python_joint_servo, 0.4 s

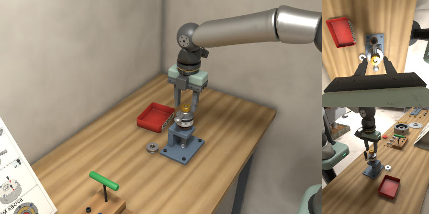R joints -13 18 -12 93 4 70 88, 538 25 181, 0 0 -100, -100 -4 0, 47. Torso joints 452. Camera 146 790 747, 44 -70 -56, -84 -55 2
arm.servo_j([-0.220, 0.306, -0.212, 1.628, 0.066, 1.218, 1.528])
arm.gripper.move(0.047)
torso.move(0.452)

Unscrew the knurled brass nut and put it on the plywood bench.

arm.servo_j([-0.220, 0.309, -0.212, 1.638, 0.068, 1.204, 1.527])
